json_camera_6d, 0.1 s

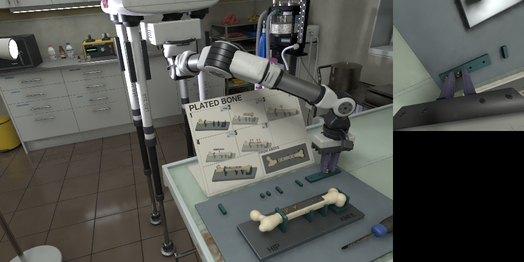R 429 121 846, 6 89 45, -99 12 -11, 18. Base. Camera 552, -7 -89 -45
{"arm": {"position": [0.429, 0.121, 0.846], "rotation": [0.153, 0.433, -0.888, -0.986, 0.125, -0.109], "gripper": 0.018}, "base": [0.000, 0.000, 0.000]}

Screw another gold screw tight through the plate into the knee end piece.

{"arm": {"position": [0.430, 0.121, 0.846], "rotation": [0.153, 0.433, -0.888, -0.986, 0.125, -0.109], "gripper": 0.000}, "base": [0.000, 0.000, 0.000]}
